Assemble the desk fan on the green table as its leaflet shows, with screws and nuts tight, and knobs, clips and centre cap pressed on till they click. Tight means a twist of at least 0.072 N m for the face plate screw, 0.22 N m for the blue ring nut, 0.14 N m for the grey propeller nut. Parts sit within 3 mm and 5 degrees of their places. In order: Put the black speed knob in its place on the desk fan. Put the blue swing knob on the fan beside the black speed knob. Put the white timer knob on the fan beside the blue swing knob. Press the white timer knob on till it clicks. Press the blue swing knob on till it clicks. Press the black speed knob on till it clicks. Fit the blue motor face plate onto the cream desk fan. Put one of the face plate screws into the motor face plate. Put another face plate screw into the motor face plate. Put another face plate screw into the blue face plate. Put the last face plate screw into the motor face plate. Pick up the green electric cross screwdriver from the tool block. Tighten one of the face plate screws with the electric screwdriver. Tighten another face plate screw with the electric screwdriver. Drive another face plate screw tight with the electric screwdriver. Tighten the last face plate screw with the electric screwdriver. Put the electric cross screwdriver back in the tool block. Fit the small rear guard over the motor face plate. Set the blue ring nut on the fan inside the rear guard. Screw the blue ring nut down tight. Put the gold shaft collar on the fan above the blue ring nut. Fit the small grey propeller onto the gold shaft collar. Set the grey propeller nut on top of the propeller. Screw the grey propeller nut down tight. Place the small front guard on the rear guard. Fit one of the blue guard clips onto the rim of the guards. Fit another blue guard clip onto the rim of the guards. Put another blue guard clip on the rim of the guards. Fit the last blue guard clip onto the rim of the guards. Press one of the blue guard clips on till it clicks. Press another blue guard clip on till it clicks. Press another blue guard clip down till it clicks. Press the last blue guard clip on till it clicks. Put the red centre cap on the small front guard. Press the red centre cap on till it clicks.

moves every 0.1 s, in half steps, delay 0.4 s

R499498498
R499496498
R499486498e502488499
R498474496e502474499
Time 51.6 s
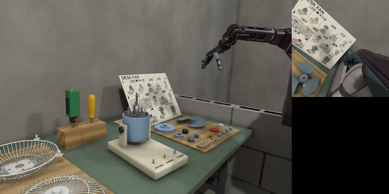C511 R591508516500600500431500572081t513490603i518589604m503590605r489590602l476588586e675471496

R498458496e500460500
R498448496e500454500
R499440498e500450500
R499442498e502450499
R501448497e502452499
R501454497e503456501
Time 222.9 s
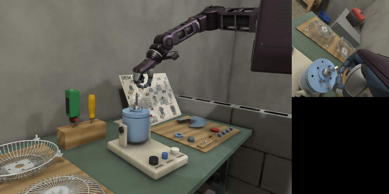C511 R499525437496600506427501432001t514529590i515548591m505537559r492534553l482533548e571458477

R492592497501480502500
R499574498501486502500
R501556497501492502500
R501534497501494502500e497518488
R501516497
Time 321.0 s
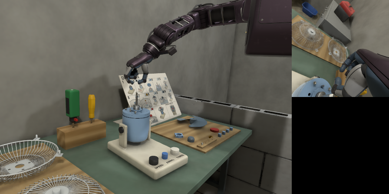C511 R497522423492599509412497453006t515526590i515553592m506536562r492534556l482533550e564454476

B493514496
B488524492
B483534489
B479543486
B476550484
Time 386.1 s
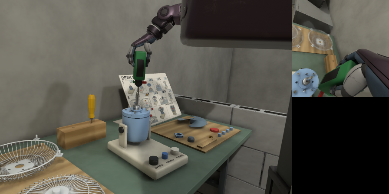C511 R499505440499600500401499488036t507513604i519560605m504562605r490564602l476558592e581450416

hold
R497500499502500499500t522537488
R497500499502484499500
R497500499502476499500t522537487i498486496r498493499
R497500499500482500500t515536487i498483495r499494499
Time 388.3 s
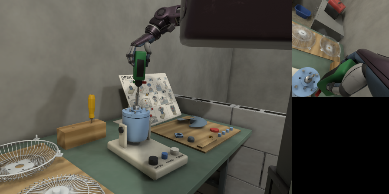C511 R499504441499600500407499462036t518514604i517563605m503562605r489560601l476558592e577453419

R461494454504500498500
R476496454
R487496464
R496498480500500500500
R499498492
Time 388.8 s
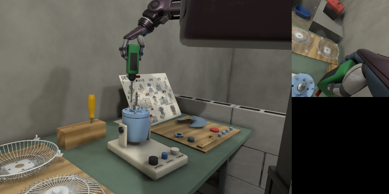C511 R491499437501600501407501462036t516514605i517563605m503562605r490561602l476558592e572452422

Rt498534489r501495499
hold
hold
hold
R498498496
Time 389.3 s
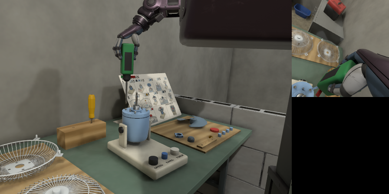C511 R488499431501600502407501462036t515514605i517563605m503562605r490561602l476558592e572451422

R497498497
hold
hold
hold
hold
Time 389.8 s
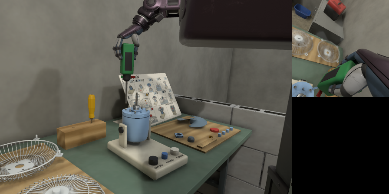C511 R488499431501600502407501462036t513514605i517562605m503562605r490562602l476558592e572451422

R499502498
R498506501
R498510501
R499510498
R499512498502502499500
R499510498
R499510498500502500500
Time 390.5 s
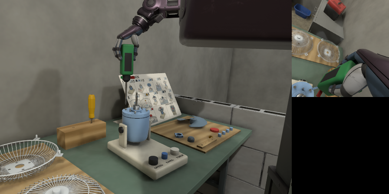C511 R488500432501600502407501462036t512514605i517562605m503562605r490562602l476558592e571451422

R498510496500502500500
R498512496
R501512497
R501514497500502500500i500482495r500495499
R500512500
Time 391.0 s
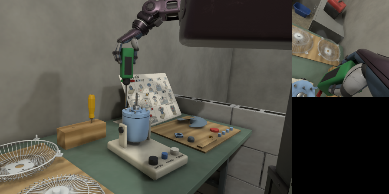C511 R488503432501600502407502463036t512514605i517562605m503562605r490562602l476558592e571451422

R498510501
hold
R498510501499502498500
hold
hold
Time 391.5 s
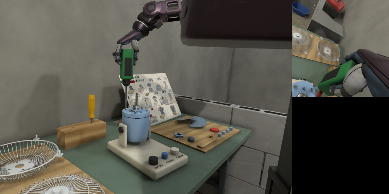C511 R488504431500600502406501465036t512513605i517562605m503562605r490562602l476558592e571451422

R499508498499502498500t503535488
hold
R499510498
hold
R499510498500502500500
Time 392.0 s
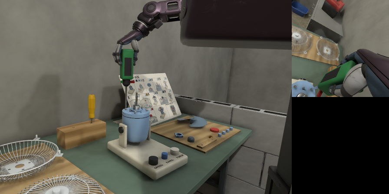C511 R488504432500600502406501466036t511513605i517562605m503562605r490562602l476558592e571451422

hold
R499508498499502498500
hold
R499510498499502498500
hold
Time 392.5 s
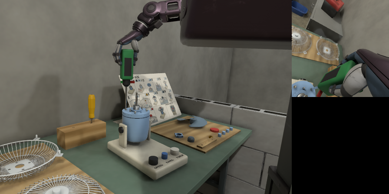C511 R488504432500600502406501467036t512513605i517562605m503562605r490562602l476558592e572451422

hold
R499510498501502497500
hold
R497510499499502498500
hold
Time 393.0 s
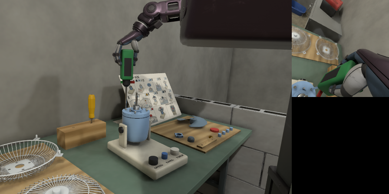C511 R488504431500600502405501468036t512513605i517562605m503562605r490562602l476558592e572451421

R500510500500502500500
hold
R499510498t504535488
R498510496499502498500
hold
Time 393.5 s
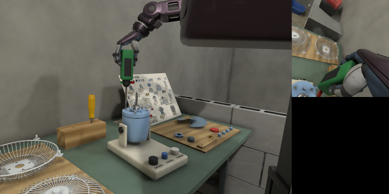C511 R488504431500600502405501470036t512513605i517562605m503562605r490562602l476558592e572451421

hold
hold
R498510501499502498500
hold
hold
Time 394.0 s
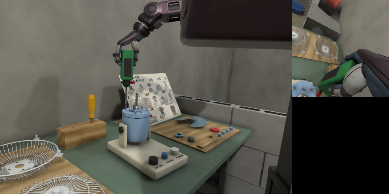C511 R488504431500600503404501471036t513514605i517562605m503562605r490562602l476558592e572451421

hold
R499510498499502498500
hold
hold
Rt501534488
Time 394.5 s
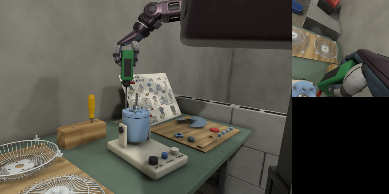C511 R488505432500600502404501472036t514514605i517562605m503562605r490562602l476558592e572451421

R497508499500502500500
hold
R499510498
R497498499500500500500
Rt507535489i499484496r500494499
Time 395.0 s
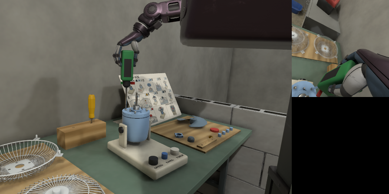C511 R488505432501600502404501473036t513513604i518562605m503562605r490562602l476558592e572451421

Rt511536489i499486497
hold
Rt515537489r499493498
R495500498502500499500t517537489
R496500500501488497500t519537488
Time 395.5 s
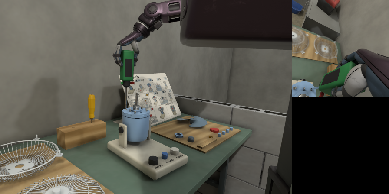C511 R488505432500600502404500472036t504512604i518559605m504562605r490565602l476558592e572451421

R497498499501476497500
R498498496500480500500
Rt509536488i499483495r499496500
R498500496500500500500
hold
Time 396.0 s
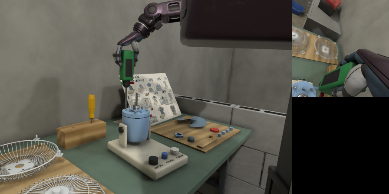C511 R488505432500600502406501466036t510513604i518561605m504562605r490564602l476558592e571451422

Rt506535488i499481495r500495499
R499500498502496499500
R500500500502486499500
R500500500500482500500t505535489i500481495
hold
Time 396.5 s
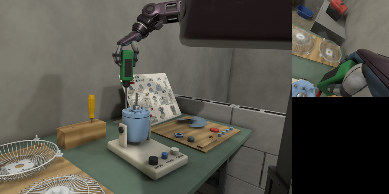C511 R488505432500600502409501459036t515514604i517562605m504562605r489562602l476558592e570452422

Rt501534489
hold
hold
R499500498500498500500t499534488r501496499
R499500498500496500500
